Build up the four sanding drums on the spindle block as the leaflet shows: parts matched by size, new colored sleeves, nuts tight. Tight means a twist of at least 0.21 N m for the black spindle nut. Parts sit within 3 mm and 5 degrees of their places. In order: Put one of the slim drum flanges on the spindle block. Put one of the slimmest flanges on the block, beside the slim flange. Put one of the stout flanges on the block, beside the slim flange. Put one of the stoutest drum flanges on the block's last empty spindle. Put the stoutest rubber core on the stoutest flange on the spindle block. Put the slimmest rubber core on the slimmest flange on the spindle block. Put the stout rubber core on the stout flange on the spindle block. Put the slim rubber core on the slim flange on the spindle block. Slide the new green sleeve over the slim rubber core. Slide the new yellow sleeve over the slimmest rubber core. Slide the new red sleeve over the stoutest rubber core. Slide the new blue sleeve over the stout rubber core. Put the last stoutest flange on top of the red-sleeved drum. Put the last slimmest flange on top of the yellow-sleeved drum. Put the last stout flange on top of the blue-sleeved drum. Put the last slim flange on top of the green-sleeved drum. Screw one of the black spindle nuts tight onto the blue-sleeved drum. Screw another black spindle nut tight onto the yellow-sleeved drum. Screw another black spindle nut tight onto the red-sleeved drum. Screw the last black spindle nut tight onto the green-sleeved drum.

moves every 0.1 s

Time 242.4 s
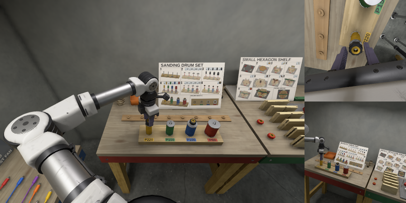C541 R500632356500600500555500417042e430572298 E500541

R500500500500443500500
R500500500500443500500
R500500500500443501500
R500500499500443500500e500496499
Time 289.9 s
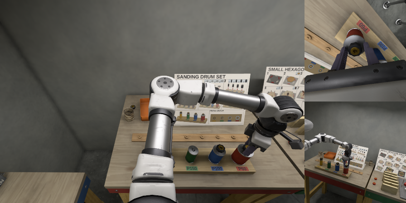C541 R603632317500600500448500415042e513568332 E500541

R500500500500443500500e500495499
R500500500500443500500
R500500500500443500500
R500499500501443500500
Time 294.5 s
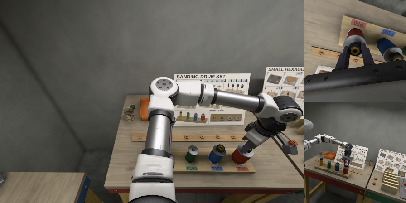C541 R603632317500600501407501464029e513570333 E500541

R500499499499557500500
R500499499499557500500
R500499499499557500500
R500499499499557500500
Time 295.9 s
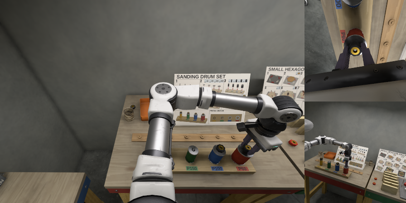C541 R603632317501600500485500599029e513574333 E500541

hold
hold
R500499501500499500500
R500500501
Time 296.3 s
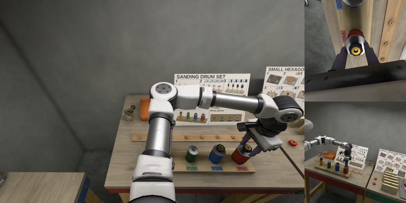C541 R603632316500600500485500599042e513574333 E500541

R500500501500488500500
R500500500500467500500
R500500500500450500500
R500500500500444500500e500500500
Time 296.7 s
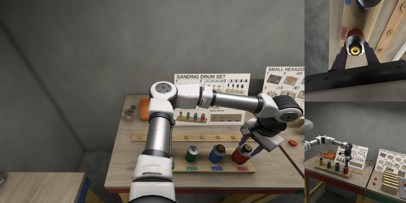C541 R603631317500600500458500591042e513573333 E500541

R500500500500444500500
R500501500500443500500
R500500500500443500500
R500500500500443500500
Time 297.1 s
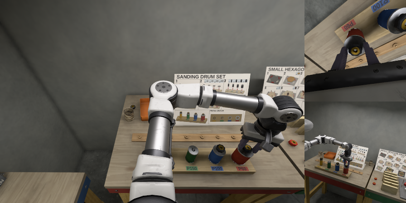C541 R603632317500600500403500525042e513572333 E500541

R500500500500443500500
R500500500500443500500
R500500500500443500500
R500500500500444500500
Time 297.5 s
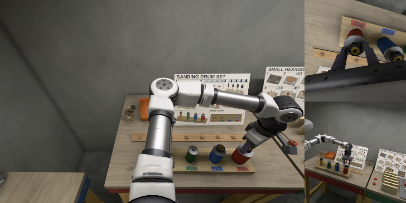C541 R603632317500600500414500449042e513570333 E500541

R500500500500444500500
R500500500500443500500
R500500499500443500500e501495499
R500500500500443500500
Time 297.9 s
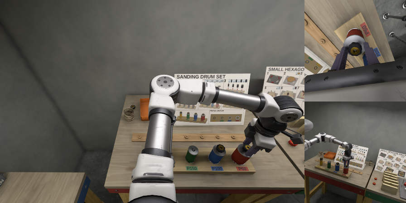C541 R603632317500600500475500403042e513567332 E500541

R500500500500443500500
R500500500500443500500
R500500499500443500500
R500500500500443500500
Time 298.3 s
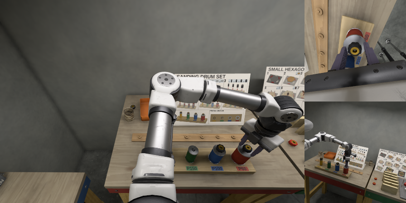C541 R603632316500600500551500414042e513564332 E500541

R500500500500444500500e502492498
R500500500500444501500
R500500500500443501500
R500499500501443500500
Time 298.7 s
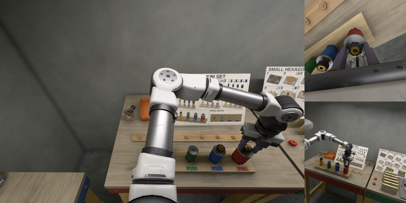C541 R603632317500600500594500465042e514560331 E500541

R500500500501443500500e500492498
R500500500500443500500
R500500500500443500500
R500500500500443500500
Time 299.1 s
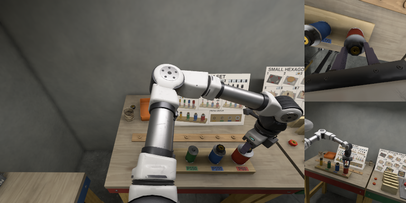C541 R603632317500600500586500551042e514556330 E500541

R500500499500455500500
R500500500500476500500
R500500500
hold
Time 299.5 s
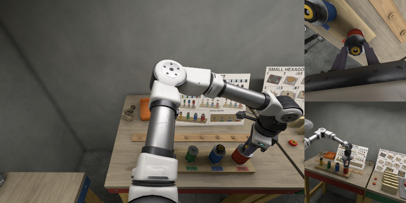C541 R603632317500600500559500581042e514553329 E500541

hold
R500500500500500500460
R500500500500500500460
R500500500500500500460
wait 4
R500500500500500500464
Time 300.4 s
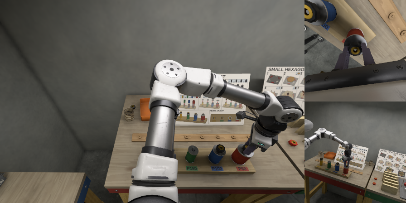C541 R603632317500600500559500581029e514553329 E500541

hold
hold
R500500499500513500500
R500500499500534500500
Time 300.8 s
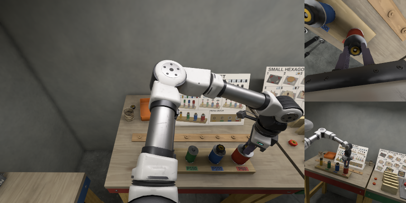C541 R603632317500600500567500574029e514554329 E500541

R500500499499552500500
R500500500499559500500
R500500500500560500500
R500500500499559500500
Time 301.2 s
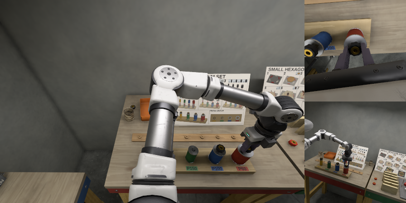C541 R603632317500600500600500504029e514558330 E500541

R500500500499559500500
R500499500500559500500
R500499500500559500500
R500499500499559500500
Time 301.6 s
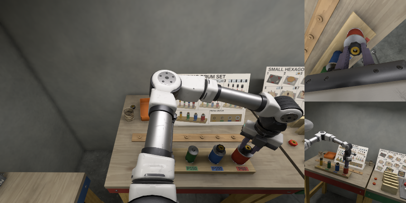C541 R603632317500600500571500430029e513562331 E500541

R500499500499559500500
R500499500500559500500
R500499500500559500500
R500499500499559500500
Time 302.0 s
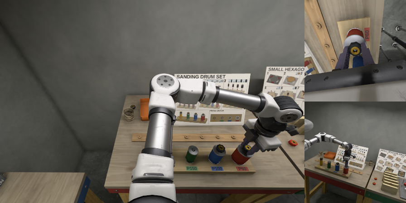C541 R602632317500600500498500400029e513566332 E500541

R500499499499560500500
R500499499499560500500
R500499499499559500500
R500499499499559500500
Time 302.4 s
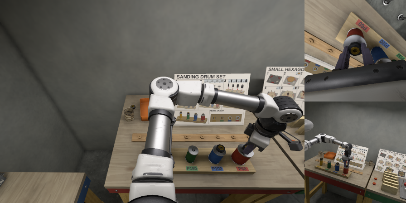C541 R603632317500600501433501426029e513569332 E500541

R500499499499559500500
R500499499499560500500
R500499499499547500500
R500499499500526500500
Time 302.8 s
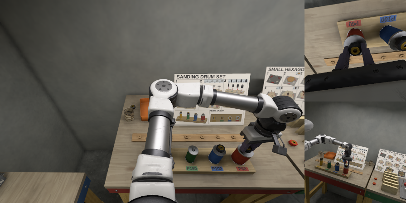C541 R603632317501600500400501496029e512571333 E500541

hold
hold
hold
R500499499500502500518
hold
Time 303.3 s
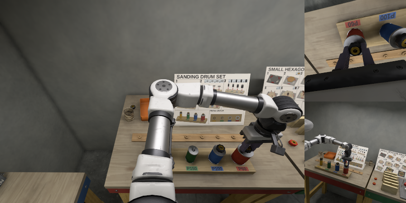C541 R603632317501600500400501499029e513571333 E500541

hold
hold
hold
hold
R499495501
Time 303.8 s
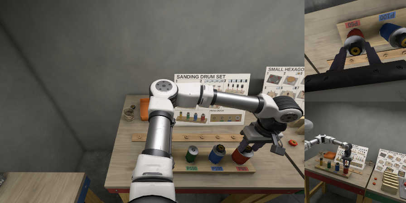C541 R603632316501600500400501500047e513571333 E500541

R498487501500499500500
R491480507500496500500
R478478515500491501500
R465483524500485501500
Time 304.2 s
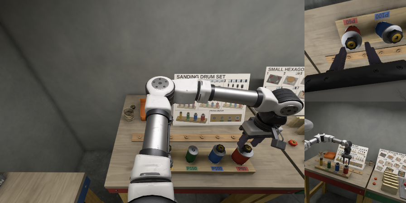C541 R599625319500600500400500495047e508568333 E500541

R456493530500481500500
R452502533500480500500
R451506534500480500500
R451506534500480500500
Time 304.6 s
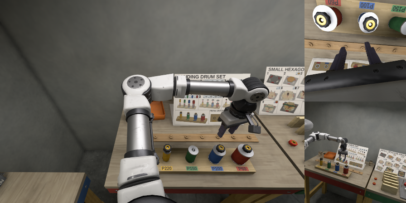C541 R583624331500600501404500472047e489567332 E500541

R451506534499479500500
R451505534500479500500e458506489
R451506534500479501500
R451505534500480501500
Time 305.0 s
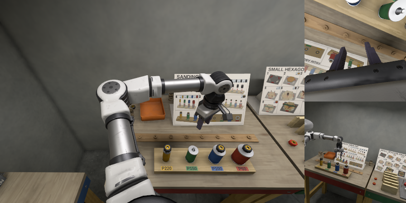C541 R564626345501600500416501446047e472569328 E500541

R451505534500480500500
R452505533500480500500
R452506534500479500500
R452506534500479501500
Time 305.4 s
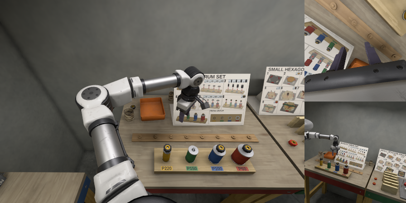C541 R545628359500600500435500424047e459570322 E500541

R451505534500479501500
R451505533500480500500
R451505534501480500500
R451505534501480500500
